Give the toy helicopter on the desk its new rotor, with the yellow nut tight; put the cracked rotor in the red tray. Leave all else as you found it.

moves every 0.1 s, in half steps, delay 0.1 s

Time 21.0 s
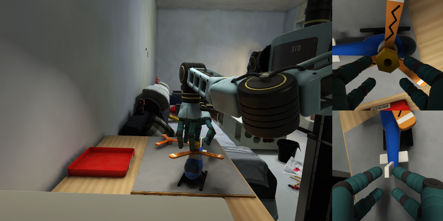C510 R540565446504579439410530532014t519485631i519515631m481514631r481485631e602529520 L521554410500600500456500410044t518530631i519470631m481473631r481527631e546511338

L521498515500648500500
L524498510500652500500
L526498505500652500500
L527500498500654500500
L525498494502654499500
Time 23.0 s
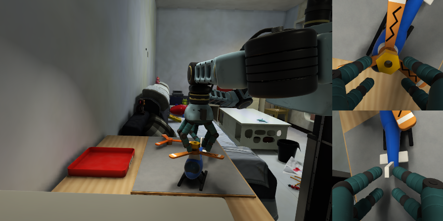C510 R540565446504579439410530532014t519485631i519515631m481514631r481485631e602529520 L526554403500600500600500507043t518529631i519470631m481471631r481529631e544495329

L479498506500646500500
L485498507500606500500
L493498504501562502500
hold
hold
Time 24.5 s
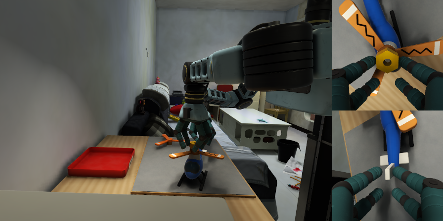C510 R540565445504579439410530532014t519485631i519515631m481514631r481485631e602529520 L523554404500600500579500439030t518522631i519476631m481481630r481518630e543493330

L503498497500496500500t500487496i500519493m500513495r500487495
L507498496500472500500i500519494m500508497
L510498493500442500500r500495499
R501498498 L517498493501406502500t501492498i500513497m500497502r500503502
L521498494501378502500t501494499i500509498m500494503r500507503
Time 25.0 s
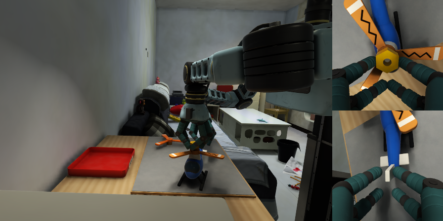C510 R540565445504579439410530532014t519485631i519515631m481514631r481485631e601529520 L524554403500600500589499455028t518521630i519478631m481493626r481507626e543493330

L524498497500362500500t501493498i500512497m500496502r500504502
L527500500500354500500t500491498i500514496m500500501r500501500
L526500505500350500500t500489497i500516495m500504499r500496498
L524498510500348500500t500488496i500518494m500506497r500494497
L521498515500348500500t500487496i500520493m500506497r500493497
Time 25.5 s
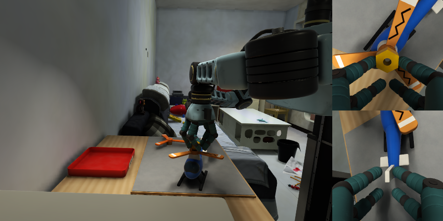C510 R540565445504579439410530532014t519485631i519515631m481514631r481485631e601529520 L529554403500600500589500546028t519521631i519477631m481491628r481509627e544495328

L518498518500348500500i500521493m500505498
L514498519500348500500
L508498521501348502500
L502498522501350502500
L499498523501350502500
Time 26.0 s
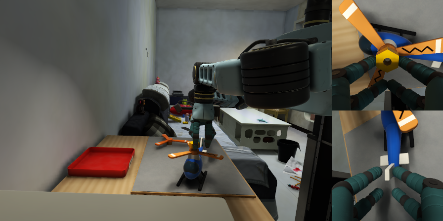C510 R540565445504579439410530532014t519485631i519515631m481514631r481485631e601529520 L531554407500600500505500600027t518521631i519478631m481494626r481506626e544499331

L494498523500348500500
L489498520500348500500
L486498515500348500500
L483498511501350502500e505528517
L479500508501350502500e505524515
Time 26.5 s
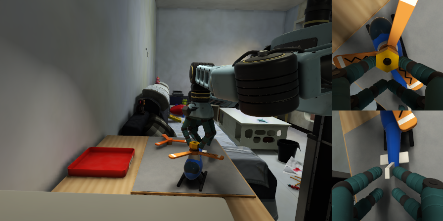C510 R540565445504579439410530532014t519485631i519515631m481514631r481485631e601529520 L529554411501600500417501555027t518521631i519478631m481494626r481507626e543502336

L478500502501350502500e506524513
L479500498500348500500
L479498494500348500500
L482498489500348500500
L483500484500348500500
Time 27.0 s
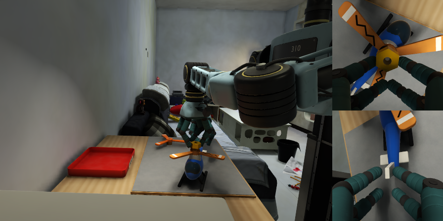C510 R540565445504579439410530532014t519485631i519515631m481514631r481485631e601529520 L524553412500600500410500457026t518521631i519479631m481494626r481507626e545507339

L485500479500348500500
L489500478500356500500
L495500483500396500500
L499500490501440502500
hold
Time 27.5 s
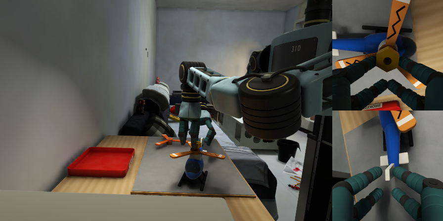C510 R540565445504579439410530532014t519485631i519515631m481514631r481485631e601529520 L521553408500600500480500402026t518521631i519479631m481494626r481507626e546511337

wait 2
L504500499500500500500
Lt500490497i500515495m500503499r500497499
L504502499500498500500t500497499i500505498m500501499r500499499
L504502499500494500500t500501500i500499500m500499500r500501500
Lt500503500i500497500m500497500r500503500
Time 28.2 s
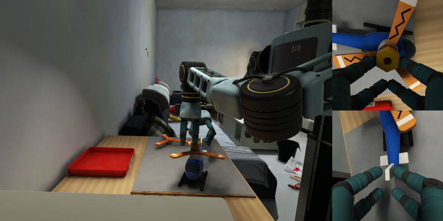C510 R540565445504579439410530532014t519485631i519515631m481514631r481485631e601529520 L521553408500600500487500401027t518522631i519479631m481493627r481507626e547512337

Lt500504500i500495500m500495500r500505500
L504500499t500509500i500490500m500484503r500516503
L504500499500504500500t500509500i500494500m500482504r500517504
L505498503500528500500t500505500m500484504r500515504
L506498507500556500500t500499500m500490502r500510502
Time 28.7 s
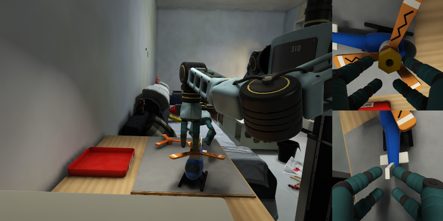C510 R540565445504579439410530532014t519485631i519515631m481514631r481485631e601529520 L522554408500600500489500401044t518531631i519471631m481481629r481519629e547512337

L508498512500592500500
L511500516500620500500
L515500516500638500500m500498500
L521498515500646500500
L524498510502648499500
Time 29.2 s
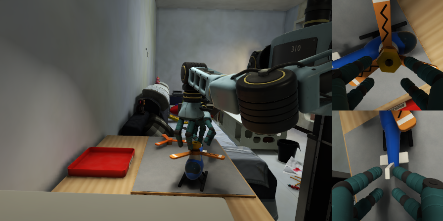C510 R540565445504579439410530532014t519485631i519515631m481514631r481485631e601529520 L523554410500600499434500425044t518530631i519471631m481471631r481528631e545509338

L525498507502648499500
L525500501502648499500
L526498496500648500500
L526500490500648500500
L523498487500648500500
